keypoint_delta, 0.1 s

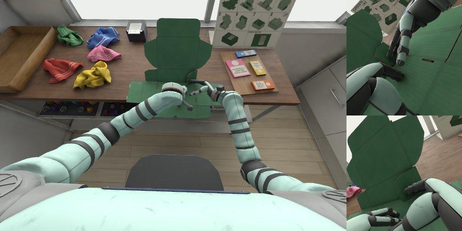R 92 482 373, -97 24 9, 14 21 97, 81, tips 13 -11 103, 18 89 104, 4 90 105. L 43 521 330, 1 100 4, -37 4 -93, 81, tips 13 7 103, 18 -89 104, 3 -90 105. Base. Head 2 55. Camera 1294, 0 91 41, 100 0 0

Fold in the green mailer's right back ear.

R484511508498504509504496510t500500500i500500500m499499500 L500511504500497496497505488t501498500i500500500m501504502 B500500500
